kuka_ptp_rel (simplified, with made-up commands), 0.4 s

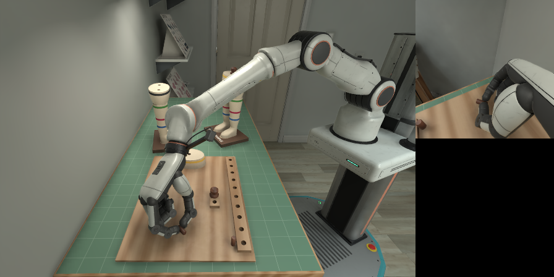R joints 5 58 61 41 55 -63, 837 124 27, -16 46 -88, 94 34 0, 0, tips 25 52 154, 26 78 156, 9 62 96, -14 59 85, -30 58 77. Torso joints 531. Base. Camera 910 464 492, -34 -79 -50, -92 39 1

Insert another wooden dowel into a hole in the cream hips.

PTP_REL {A1 -1.12, A2 -2.23, A3 2.52, A4 -1.42, A5 -3.97, A6 1.22}
GRIP(0.1)
